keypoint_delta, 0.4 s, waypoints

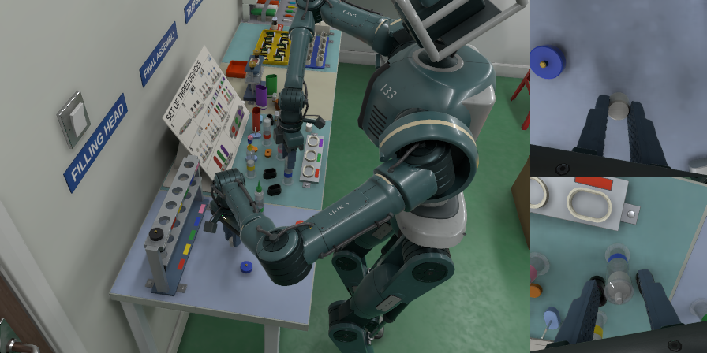R 72 897 1026, 0 100 -2, 27 -2 -96, 40. L -83 950 768, 0 100 2, -71 -1 71, 20. Base. Camera 991, 0 69 73, 100 0 0

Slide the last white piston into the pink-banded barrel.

R493454533503499503503499503 L511420478521478572509491585 B500500500
